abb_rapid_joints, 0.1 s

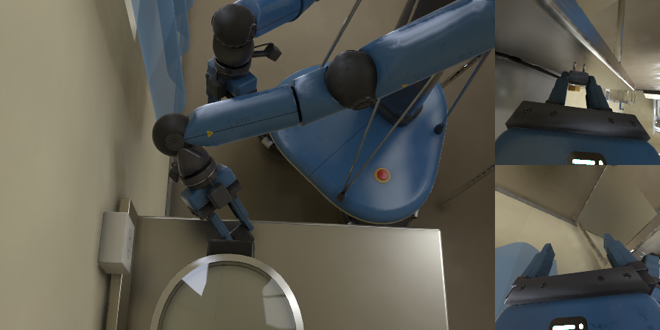R joints -11 5 120 10 -110 21, 472 -101 32, 22 21 -95, 6 97 23, 94. L joints -29 51 34 -46 -107 112, 629 88 42, 3 77 -64, -100 4 0, 35. Torso joints 583. Camera 860 301 1166, -28 -24 -93, -73 68 4
T_ROB_R: MoveAbsJ [-11.0,5.2,120.4,10.4,-110.2,20.6], vmax, fine, tool0;
T_ROB_R: g_MoveTo 94.0;
T_ROB_L: MoveAbsJ [-28.9,51.2,33.8,-46.0,-106.7,111.6], vmax, fine, tool0;
T_ROB_L: g_MoveTo 35.1;
Set_torso [583.1];

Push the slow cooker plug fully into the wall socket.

T_ROB_L: MoveAbsJ [-28.9,50.6,36.1,-45.7,-107.1,111.0], vmax, fine, tool0;
T_ROB_L: g_MoveTo 0.0;
